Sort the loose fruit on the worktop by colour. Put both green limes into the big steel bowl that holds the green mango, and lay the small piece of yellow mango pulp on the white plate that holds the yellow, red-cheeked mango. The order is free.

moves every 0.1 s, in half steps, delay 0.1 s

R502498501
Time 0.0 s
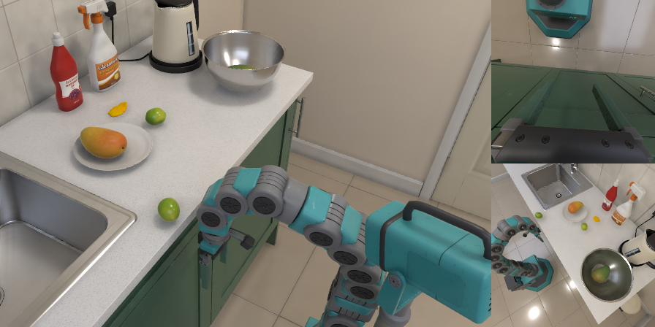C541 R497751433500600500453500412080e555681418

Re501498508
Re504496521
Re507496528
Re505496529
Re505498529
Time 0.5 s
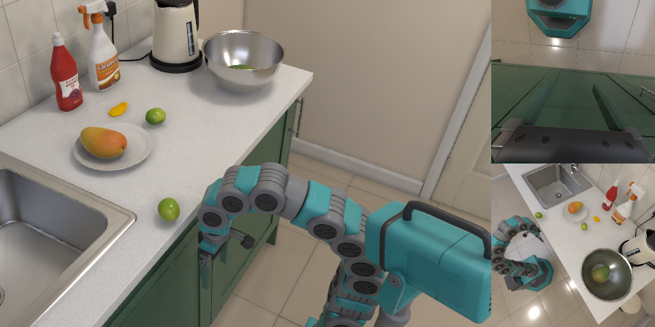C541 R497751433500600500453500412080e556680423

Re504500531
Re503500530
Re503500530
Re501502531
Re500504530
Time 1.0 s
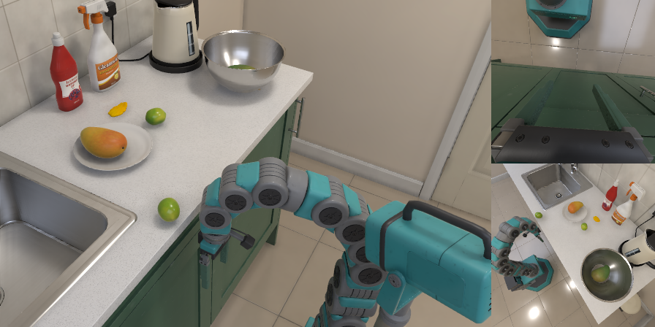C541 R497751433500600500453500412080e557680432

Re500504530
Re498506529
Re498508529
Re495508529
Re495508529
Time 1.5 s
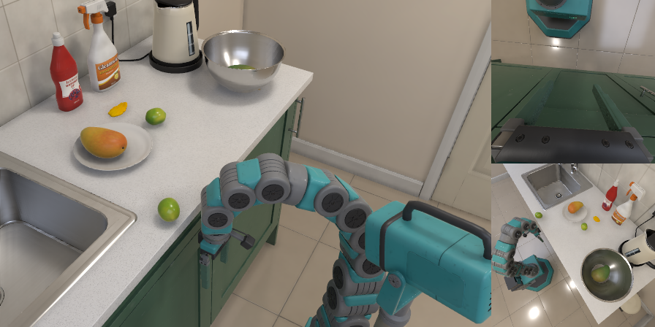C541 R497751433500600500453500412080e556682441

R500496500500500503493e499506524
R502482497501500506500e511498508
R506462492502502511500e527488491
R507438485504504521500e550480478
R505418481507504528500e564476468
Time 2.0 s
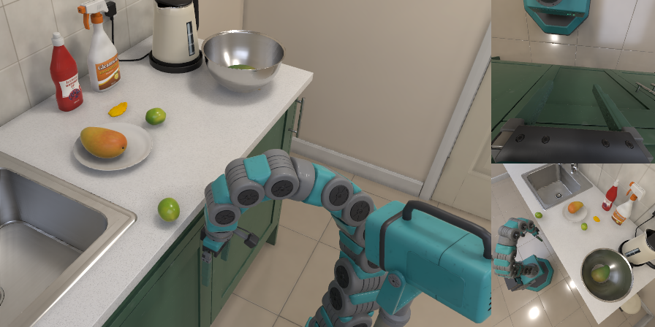C541 R497743431491600502452497412080e562680441

R502408481510506530500e563474460
R498404483511506531500e558476454
R495400484513504532500e550480450
R488400486516504532500e537484448
R476400492516504532500
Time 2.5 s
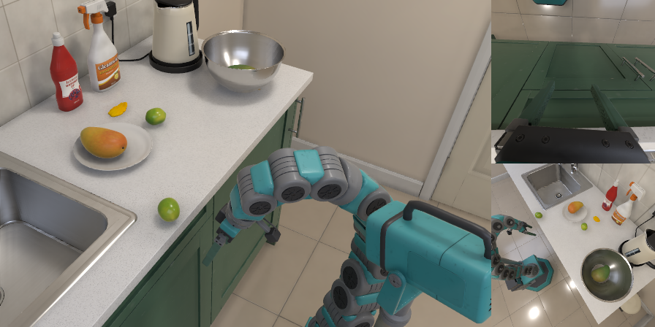C541 R496716426462591515449493414073e577674428

R465402496517502531500
R456406502518504529500
R445412506519506527500
R439420511523506523500
R441432515523508520500
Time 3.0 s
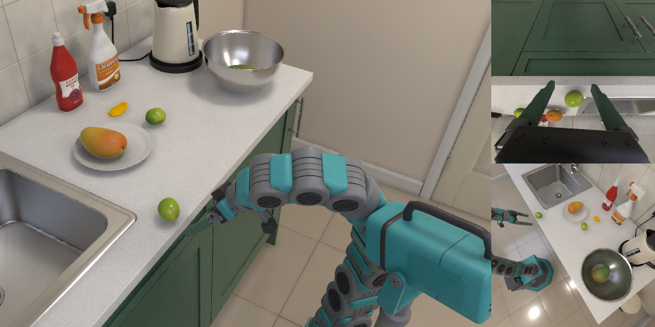C541 R486693426443577530448494415073e575672417

R453452512518506513500
R500500503500500500500
hold
hold
hold
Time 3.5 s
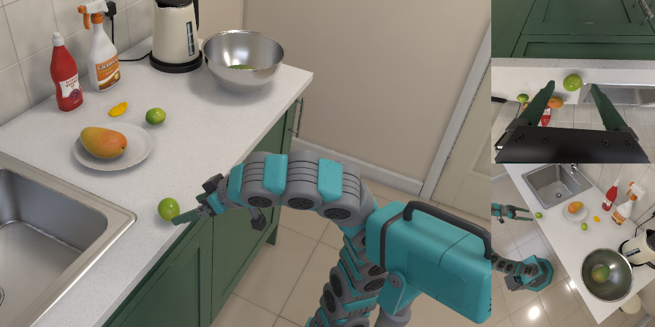C541 R481687426440572536446497416073e570672411

hold
R500500503500500500497
R495504506500500500496
R486508512
R473518519500502500500
R465526526503504500500
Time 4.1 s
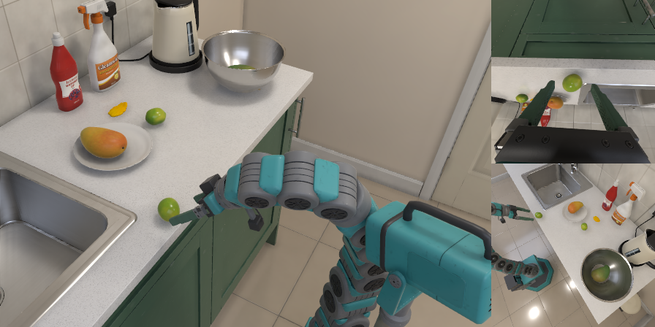C541 R478689428441572536446498416069e568673412

R464528528501502498497
R468522526501502498500
R477516517501502498497
R486512509
R492506507500500500497
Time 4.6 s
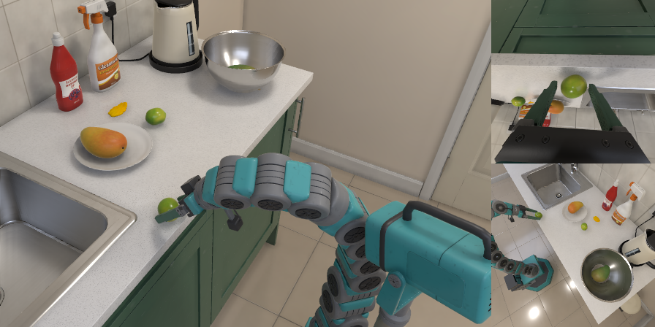C541 R470695434443572539444500417063e562674414

R499502504
R502500501500500500497
hold
R502500501500500500497
hold
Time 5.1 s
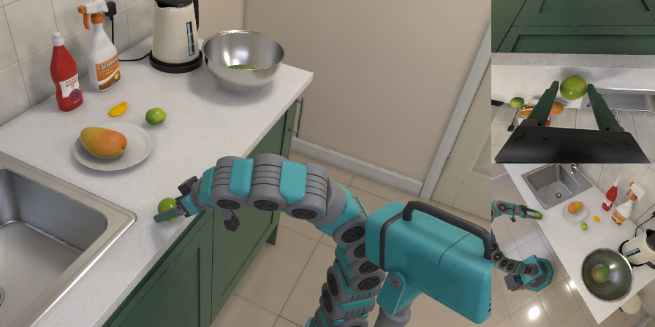C541 R469696434443572539444500417054e562674414

R502498501500500500497
hold
R502500501500500500497
hold
hold
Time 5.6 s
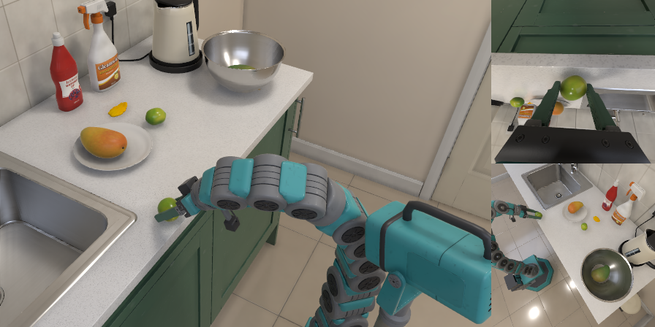C541 R469696434443572539444500417050e562674414

hold
R500498503
hold
hold
hold
R502494501
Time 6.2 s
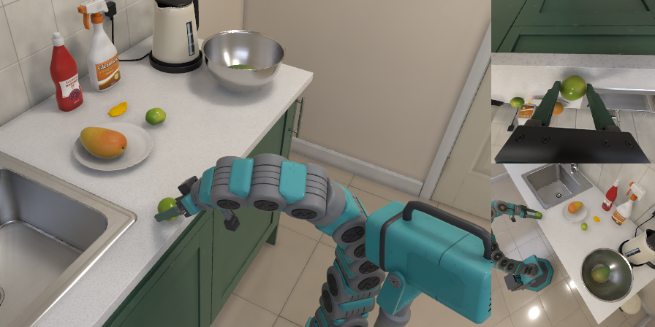C541 R469696434443572539444500417050e562674414

R502484501e500486503
R502470501e502468501
R502456501e500458500
R502448504e494456498
R502450501e495458496
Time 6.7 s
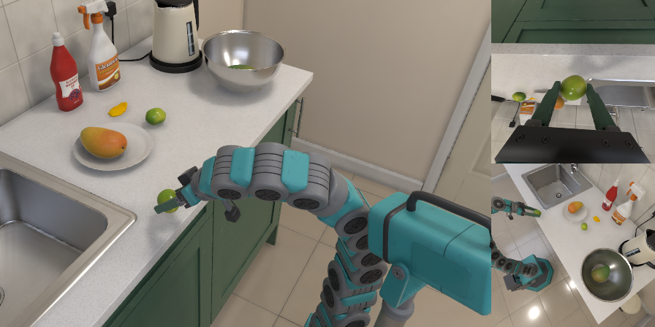C541 R469686434443572539444500417050e561665414

R502454501e498460499
R502458501e500460500
R500458503e500460497
R499458502e500460497
R500460500e500460500
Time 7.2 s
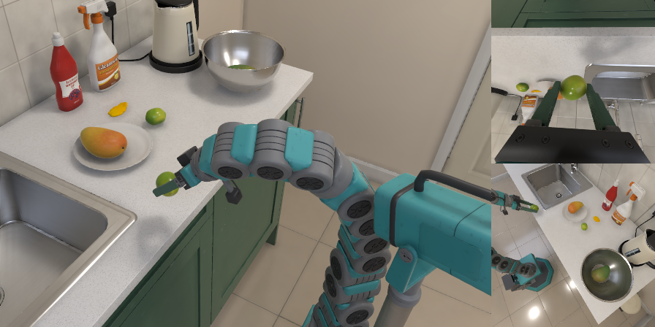C541 R469674434443572539444500417050e561654414

R502468501e504462501
R502480501e507472500
hold
hold
hold
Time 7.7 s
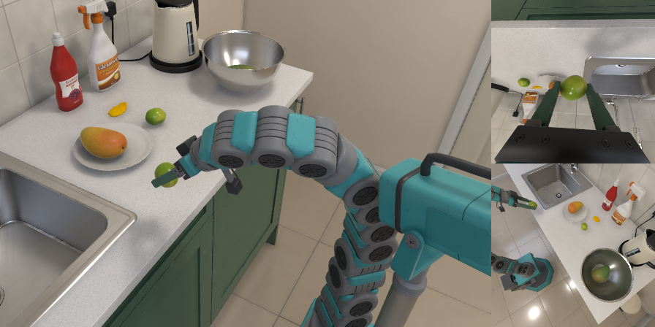C541 R469670434443572539444500417050e562648414

hold
hold
R505496519498504503500
R510492540494510508500
R516486565490518513500
R521482584489524517500
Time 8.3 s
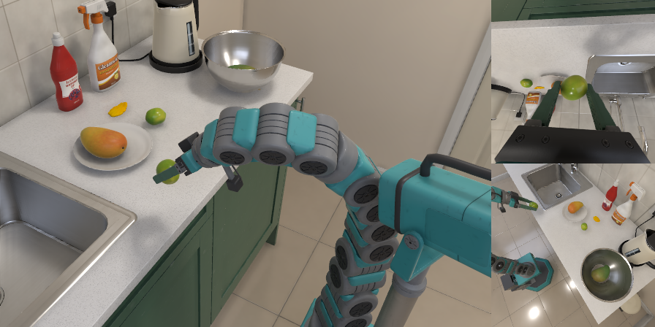C541 R470669440442571540439495421050e565648418

R523480595488526519500
R525482597487526520500
R522484597487526520500
R522482597487526520500
R525482597486526522500
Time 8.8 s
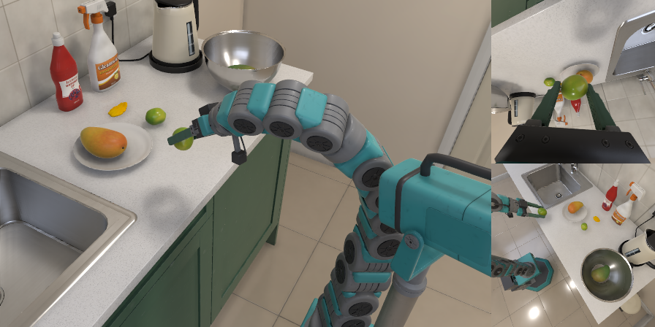C541 R476665464440566545426476437050e571648427

R525482597486526522500
R525482597486524522500e515504547
R523482595487524520500e512506547
R523484595487526520500
R521484594486526522500
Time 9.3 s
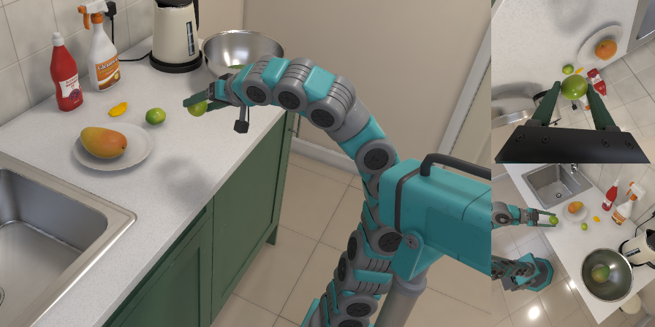C541 R482660490439561550421453461050e575648440

R523484593486524522500
R524482594487524523500
R524482594487524523500
R524484591486524522500
R521488589485524523500
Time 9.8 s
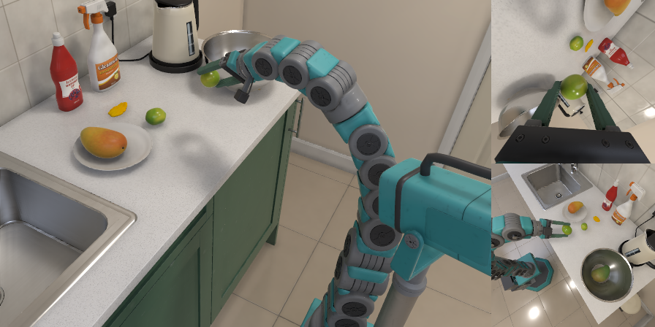C541 R489656519439556556428431490050e574650453

R521488589485524523500
R523490588486522522500
R522496587486522522500
R522500587485524523500
R521500584485524523500
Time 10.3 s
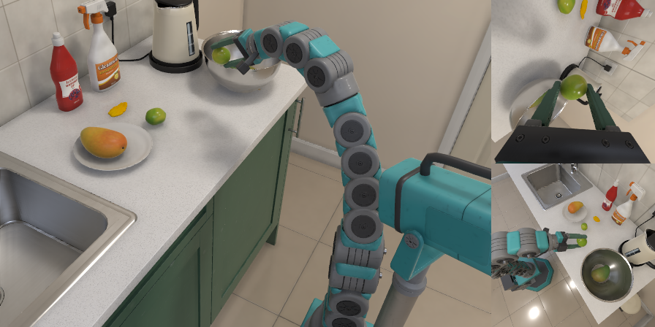C541 R494654544440552561445418516050e567654465

R521502579486520522500
R517506571488520519500
R518508566487520518500
R514510564487518518500e442532546
R514510564488518519500e460532555
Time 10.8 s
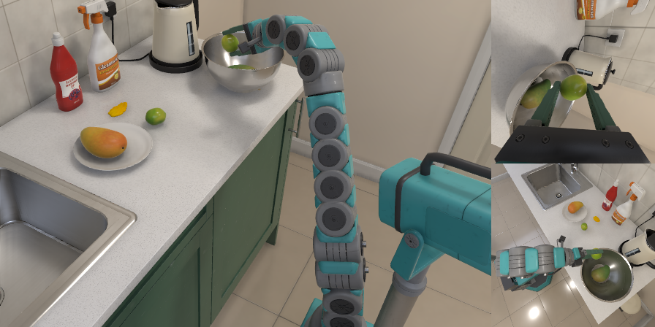C541 R499656564442550564467413537050e554662477

R519514567488518519500e478532561
R519518567487518520500e493530562
R516516555488514516500e501524551
R511508536493510512500e503514532
R505504516e499508514
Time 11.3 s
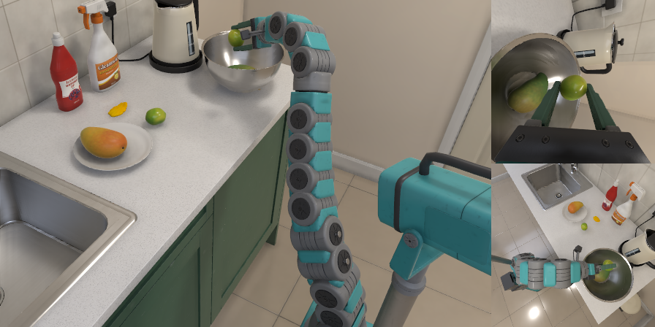C541 R504661581445549568488415551050e552668492

R500500503
R500498497500500500500
hold
hold
hold
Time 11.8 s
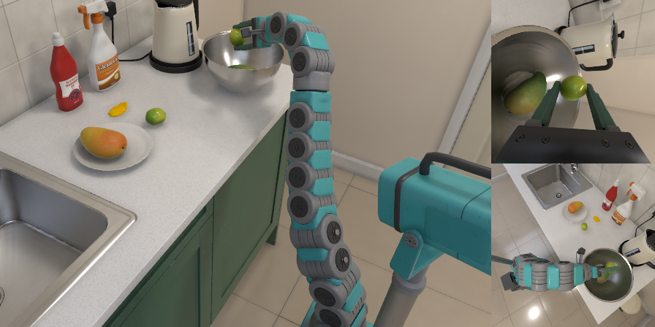C541 R504661583445548568490415552050e552669492

hold
R501496496
R500494493
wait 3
R495508506498502503500
R488520513492504507500
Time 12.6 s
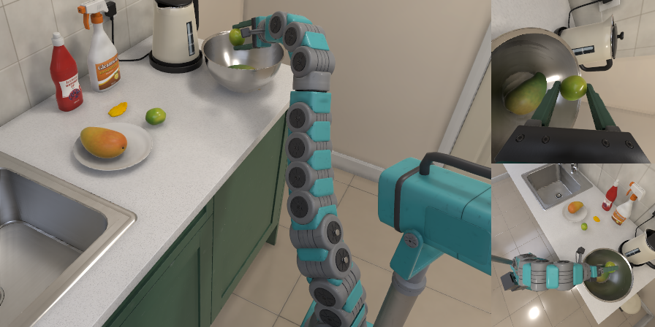C541 R504661582445548568491415552050e551669492

R475536523487506510500
R469548531483508515500
R467560533481508515500
R471564528478510513500
R479558517480508510500
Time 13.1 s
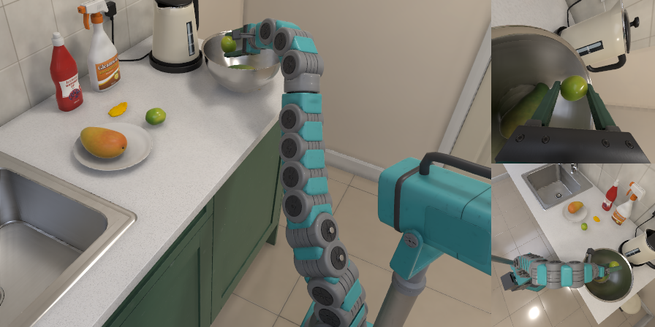C541 R496674590443552564504424565050e547677500

R490548507484506505500
R497532498488504503500
R501522496492504501500
R501510496
R500500497500500500500
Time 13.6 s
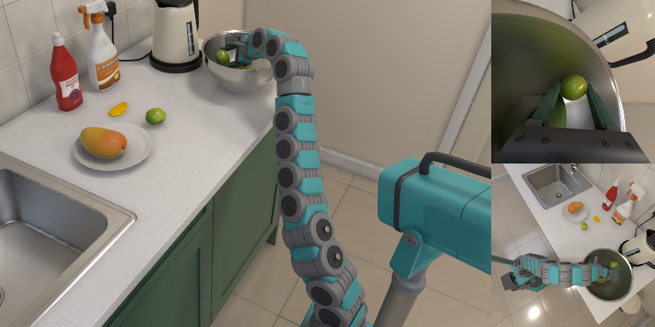C541 R493686592445558560510433574050e545679502

hold
hold
R501498496500500500512
hold
R501498498
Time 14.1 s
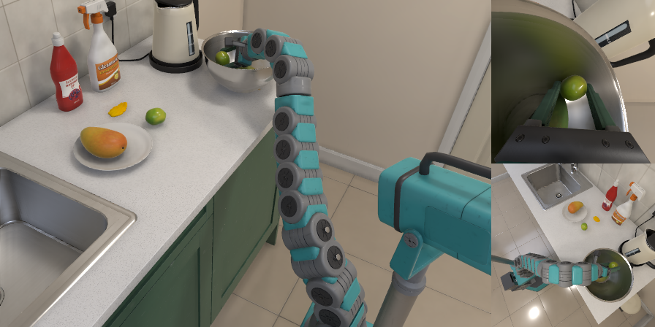C541 R493686592444558560510433574050e545679501

hold
hold
hold
hold
hold
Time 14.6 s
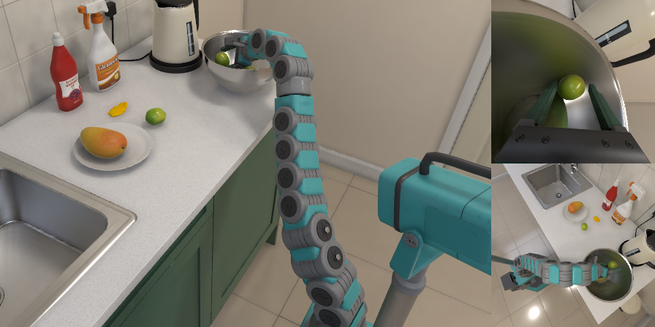C541 R493686592445558560510433574062e545679502

R500484490499498504515
R502468481497496508500
R505450471495494514500
R502438464494492521500
R500420450492490527500
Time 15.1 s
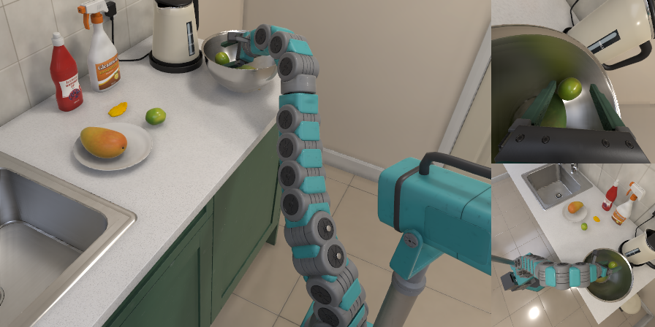C541 R493678588438555556513437576077e551676502

R498412440490486530500
R495418431488486529500
R489430422487486523500e536472482
R477460415486490509500e517466461
R470496414486494495500e507454435
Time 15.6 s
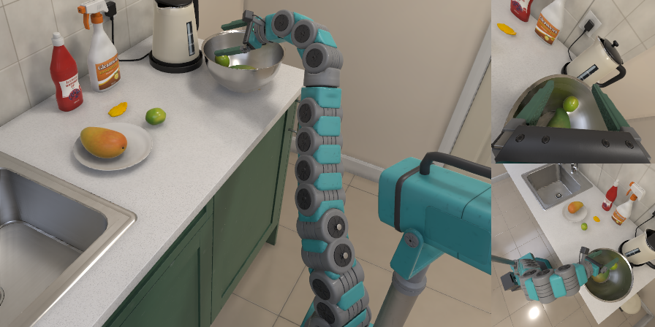C541 R492658572422544545518447583077e560670499

R462518408484494491500e497460435
R454536412477492490500e487478458
R446548419473490489500e476494482
R447556424470488490500e468504496
R445556423467488490500e464510505
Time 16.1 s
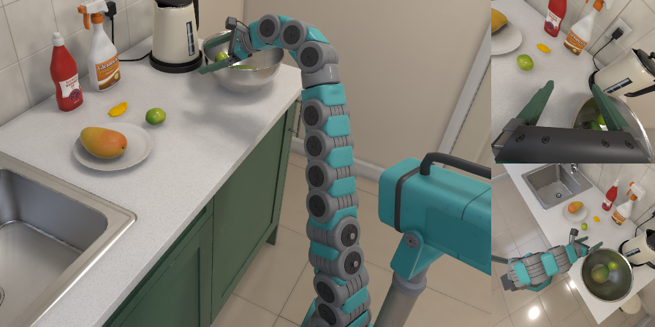C541 R478666546423558528508465594077e557661485

R444556422466488492500e461514508
R447554427469488491500e460518513
R448550430470488493500e459518511
R460542447475492493500e467516510
R471528463484494495500
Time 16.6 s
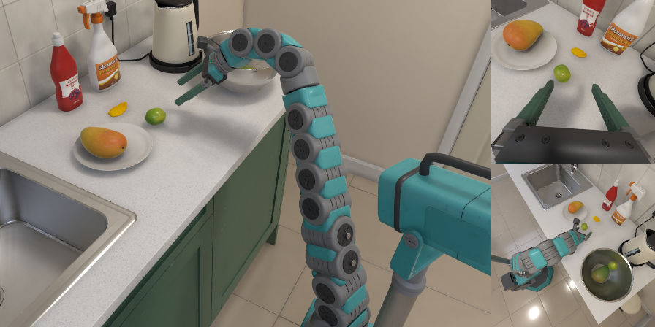C541 R463681526426568501496494600077e548664486

R488512483491496498500
R496502492
hold
hold
hold
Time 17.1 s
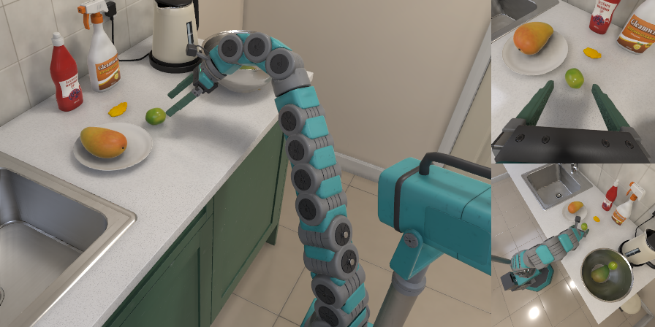C541 R460684522427569495493500600077e546665487

hold
R502498501
R503498502
hold
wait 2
R496504499500500500497
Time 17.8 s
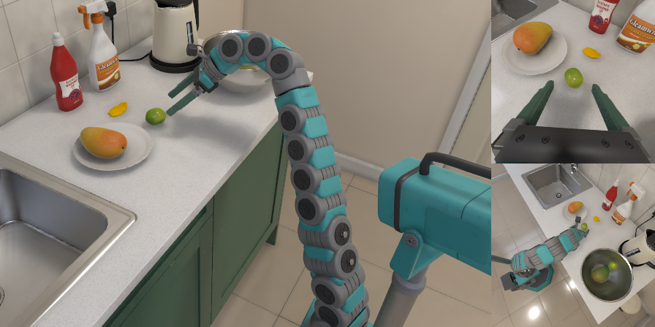C541 R460684523427569495493500600077e546665487

R486514499
R476526499
R466534499501502498497
R466536499501500496500
R470532500501500496497
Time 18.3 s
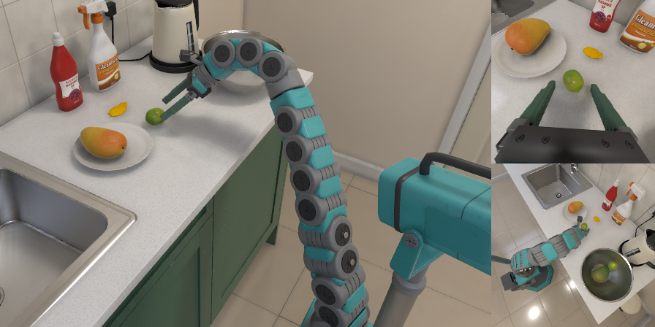C541 R454691523429570495494500600071e541667487

R479522501
R487512498501502498497
R494506498
R500500500500500500497
R503498500
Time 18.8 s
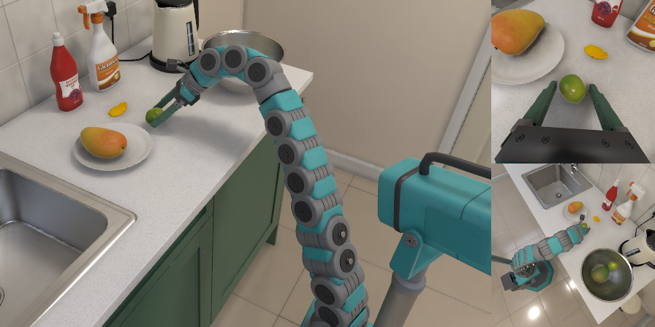C541 R449696523430571496494500600062e538668487

R501498498500500500497
hold
R503500500500500500497
hold
R501498498500500500497
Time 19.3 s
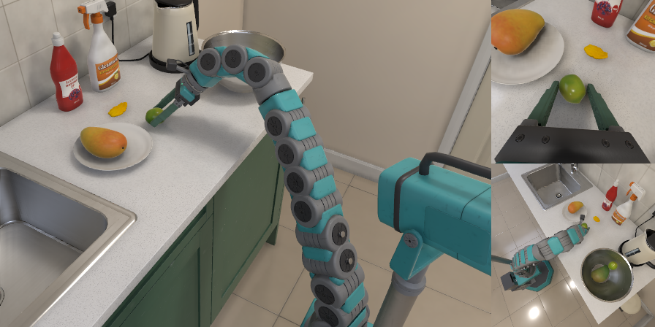C541 R449696523430571496494500600056e538668486

R501498498
R501498498500500500497
hold
R503498500500500500497
hold
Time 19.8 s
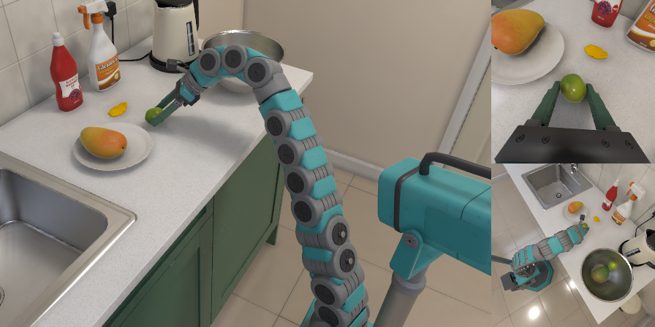C541 R449696523430571496494500600051e538668486

hold
R505484504500504503500
R510470513502508504500
R520454523505514506500
R527442531506522509500
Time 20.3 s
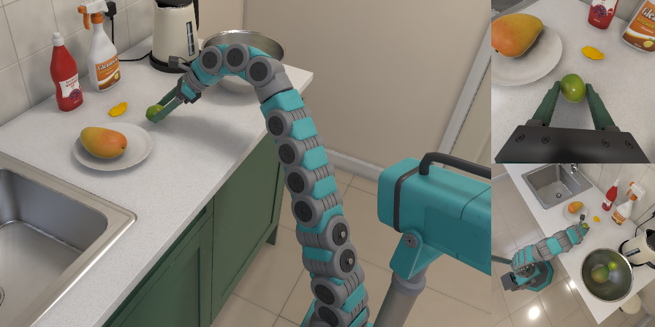C541 R450693524429570498497500600049e539668486

R540428540507526510500
R548424552510530510500
R554426561512532511500
R559430565512532511500
R565434567513532512500
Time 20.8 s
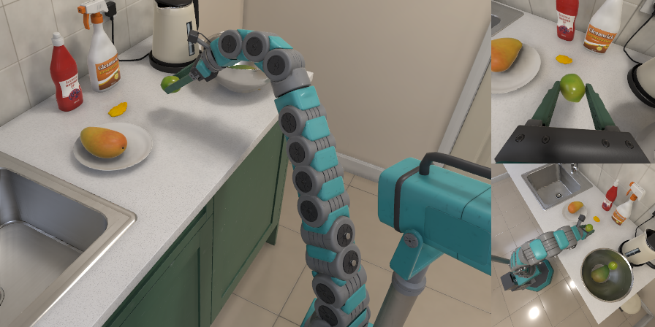C541 R463672539426562525526492596049e548661482

R569438568514532511500
R575444570514532508500
R574454574514532505500
R579468578513534502500
R582480577513536500500
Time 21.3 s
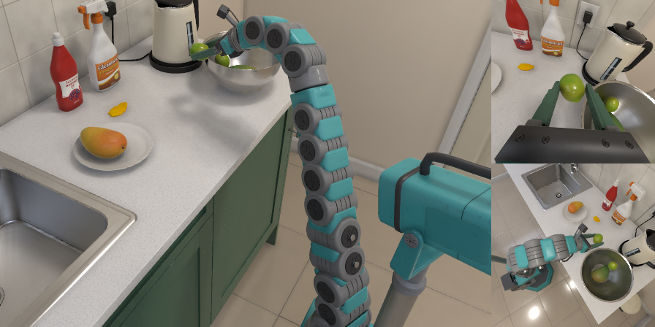C541 R482658559434552554555484582049e555659480

R582490577511536498500
R581502579509534494500
R579514578508532493500
R574516571506530495500
R558514552504524495500
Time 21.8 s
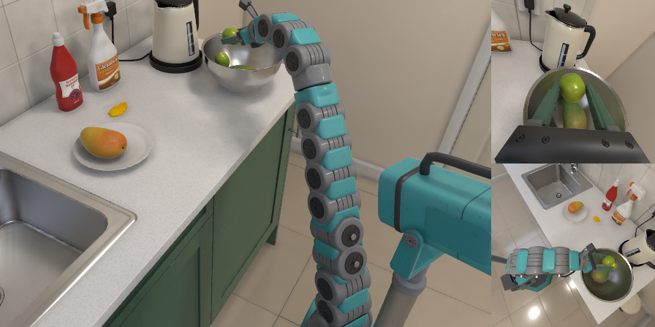C541 R505659582457548577577475559049e556660483

R537514533502516497500
R516506515501508498500
hold
R501498498
hold
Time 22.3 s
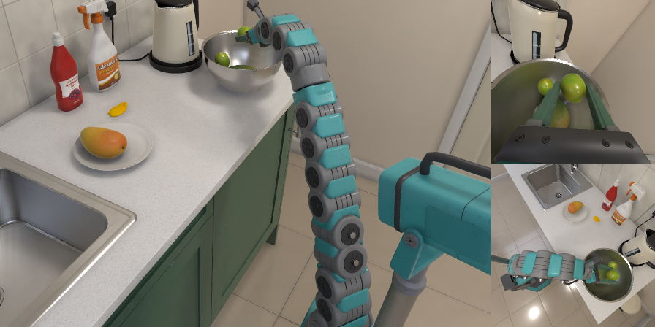C541 R511661588466548581582472550049e556661485

hold
hold
R501498496
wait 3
R501508506
R499520514500500497500
